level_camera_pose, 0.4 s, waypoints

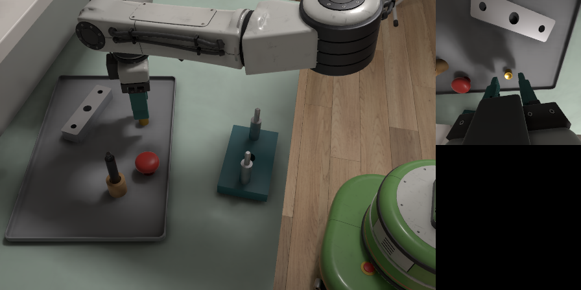R -136 590 599, 1 100 0, -15 0 99, 42. Base. Camera 647, 2 76 64, 100 -2 0
R466647400501600500485500599042 B500500500

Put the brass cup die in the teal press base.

R466649400500600500485500599042
